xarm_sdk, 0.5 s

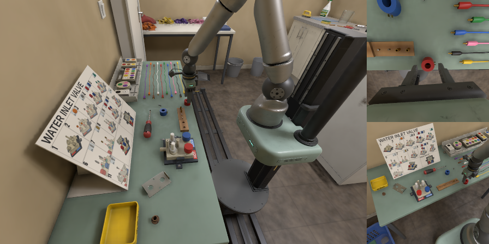R 377 -206 863, 0 0 -100, 7 -100 0, 52. Base. Camera 515 555 1379, -11 -73 -67, -99 13 3
arm.set_servo_cartesian([376.6, -206.0, 863.2, -180.0, 0.0, 3.9])
arm.set_gripper_position(405)
base.move(0.0, 0.0, 0.0)

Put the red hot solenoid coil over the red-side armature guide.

arm.set_servo_cartesian([377.8, -205.9, 850.7, -180.0, 0.0, 3.9])
